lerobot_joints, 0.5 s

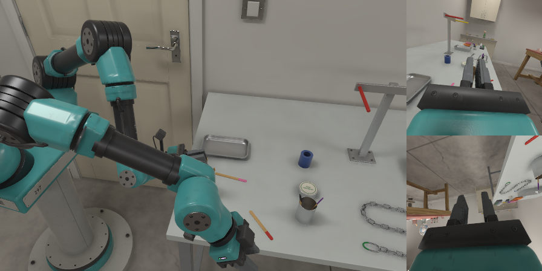R joints -1 51 70 -32 26 15, 878 -293 170, 58 6 -81, -8 100 1, 30. L joints -32 64 99 38 -96 148, 691 -30 170, 93 25 27, 26 -97 0, 9. Camera 885 -642 807, -22 72 -65, 96 30 0
{"right_j1.pos": -0.8, "right_j2.pos": 51.1, "right_j3.pos": 69.6, "right_j4.pos": -31.8, "right_j5.pos": 26.3, "right_j6.pos": 14.6, "right_grip.pos": 32, "left_j1.pos": -31.5, "left_j2.pos": 63.7, "left_j3.pos": 98.7, "left_j4.pos": 37.5, "left_j5.pos": -96.2, "left_j6.pos": 147.9, "left_grip.pos": 9}

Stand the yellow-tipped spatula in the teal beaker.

{"right_j1.pos": -0.8, "right_j2.pos": 51.1, "right_j3.pos": 69.6, "right_j4.pos": -31.8, "right_j5.pos": 26.3, "right_j6.pos": 14.6, "right_grip.pos": 32, "left_j1.pos": -30.1, "left_j2.pos": 68.6, "left_j3.pos": 97.0, "left_j4.pos": 36.5, "left_j5.pos": -98.6, "left_j6.pos": 150.2, "left_grip.pos": 0}
